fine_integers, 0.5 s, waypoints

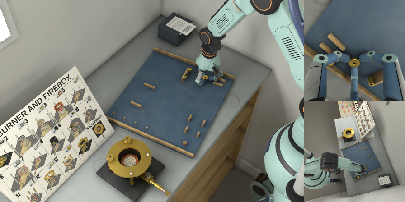R 450 -95 10, 1 0 -100, 86 50 0, 26, tips 0 -20 133, 19 11 133, -18 10 133. Base. Camera -48 901 1229, 39 -49 -78, -79 -61 0
44965,-9538,1027,15617,27158,-3,2625,0,-2035,13252,1908,1091,13252,-1828,1043,13259,0,0,0

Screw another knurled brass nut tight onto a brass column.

44965,-9538,1032,15618,27158,-4,584,0,-1635,13001,1123,639,12914,-1074,607,12932,4,-2,0
